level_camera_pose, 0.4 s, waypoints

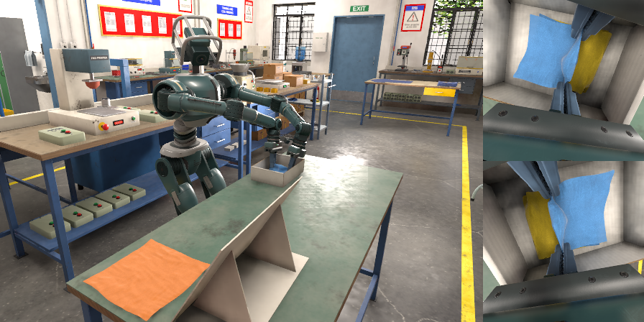R 166 584 1587, -1 98 -19, -54 -17 -83, 4. L 247 582 1531, -25 97 -4, 52 17 84, 3. Base. Camera 621, 0 33 94, 100 -1 0
R541646647499598481446483417004 L562646633475597496552517584003 B500500500

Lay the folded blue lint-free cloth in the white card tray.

R542646647499598481446483417025 L562645634475597496552517584020 B500501500
